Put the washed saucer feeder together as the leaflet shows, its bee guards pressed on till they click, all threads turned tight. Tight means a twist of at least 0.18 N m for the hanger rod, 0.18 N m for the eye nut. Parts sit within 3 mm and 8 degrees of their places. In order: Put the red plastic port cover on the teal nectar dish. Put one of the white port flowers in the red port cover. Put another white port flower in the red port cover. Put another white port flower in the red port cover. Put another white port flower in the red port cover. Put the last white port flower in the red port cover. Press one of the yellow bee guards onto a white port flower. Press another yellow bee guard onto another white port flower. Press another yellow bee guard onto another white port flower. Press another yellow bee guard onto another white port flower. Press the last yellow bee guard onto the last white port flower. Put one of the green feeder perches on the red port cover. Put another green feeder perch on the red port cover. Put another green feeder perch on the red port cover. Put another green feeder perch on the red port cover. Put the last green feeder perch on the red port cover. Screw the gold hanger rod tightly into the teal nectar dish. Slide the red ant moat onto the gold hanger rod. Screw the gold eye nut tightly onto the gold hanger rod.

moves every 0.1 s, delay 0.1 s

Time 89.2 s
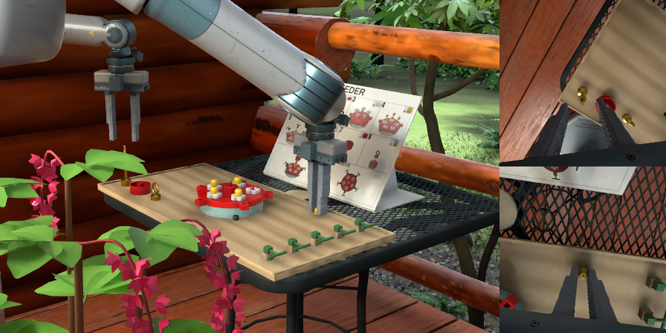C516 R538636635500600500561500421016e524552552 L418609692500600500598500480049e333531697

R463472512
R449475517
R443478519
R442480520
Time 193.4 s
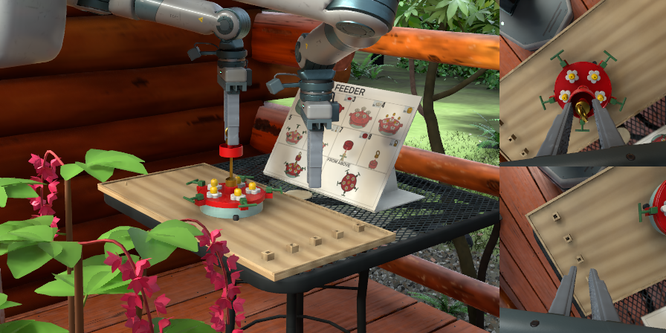C516 R532608593501600501497499600022e539512513 L489600648500600500475500597042e408515670

L498499499500432500500
L498499500500429500500
L498498499500429500500
L498499500500428500500
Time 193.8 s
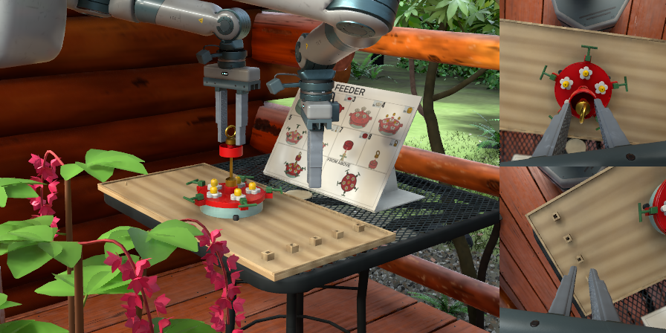C516 R532608593501600501497499600022e539512513 L488600648500600499414500551042e407516670

L498499499500428500500
L498499499500428500500e499511497
L499499499500428500500
L499499500500428500500
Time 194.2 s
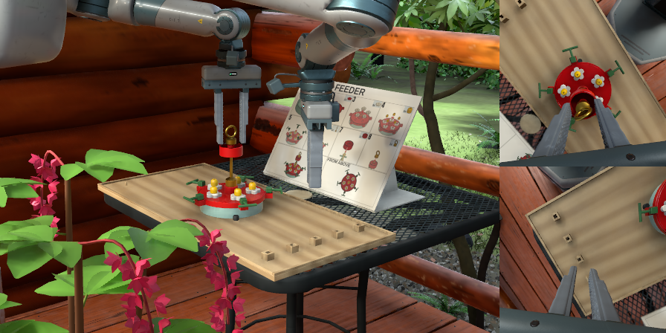C516 R532608593501600501497499600022e539512513 L488600648500600499405500470042e407519670

L499499500501428500500
L498499499500428500500
L498499499500428500500
L498498500500428500500
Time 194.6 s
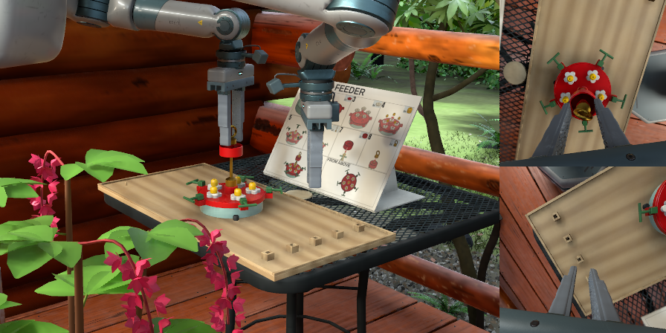C516 R532608593501600501497499600022e539512513 L488600647500600499459500409042e406522669

L499499500500428500500e500513494
L499499499500428500500
L499499499500428500500
L499499499500429500500
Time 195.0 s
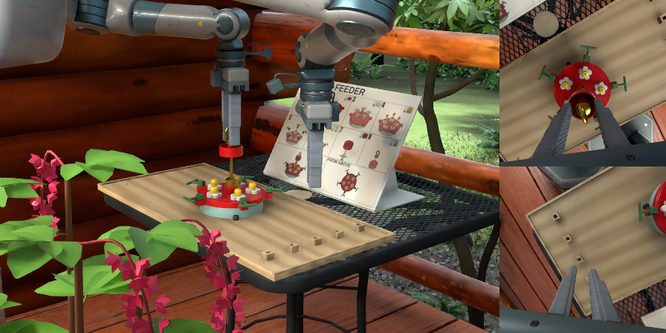C516 R532608593501600501497499600022e539512513 L488600648500600499540499408042e405526668

L498499500500429501500
L498499500500428501500e501515491
L498499500501428501500
L498499499501428500500
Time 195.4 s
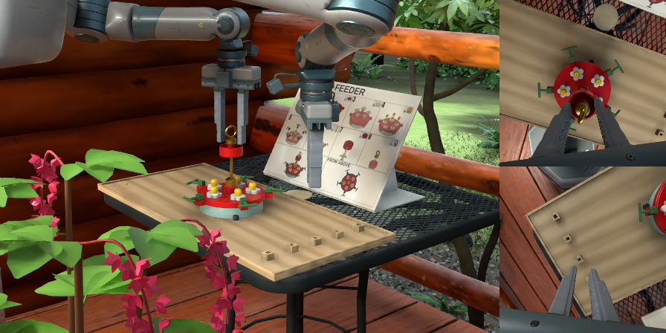C516 R532608593501600501497499600022e539512513 L488600648500600499595500468042e405530667

L498499499501428500500
L499499500500428500500
L499499500500430500500
L499499500500447500500
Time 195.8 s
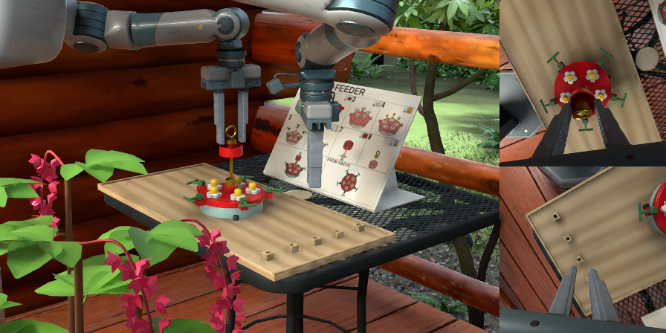C516 R532608593501600501497499600022e539512513 L488600648500600499587500549042e404536664

L498499499500469500500
hold
hold
hold
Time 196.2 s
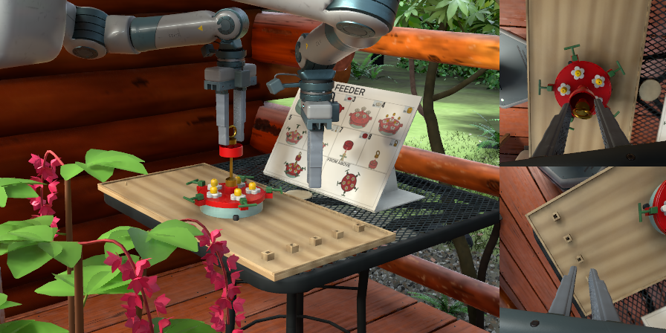C516 R532608593501600501497499600022e539512513 L488600647500600499564500577042e404539662

hold
L499499500500524500471
L499499500500547500500
L498499500500565500500e503486505
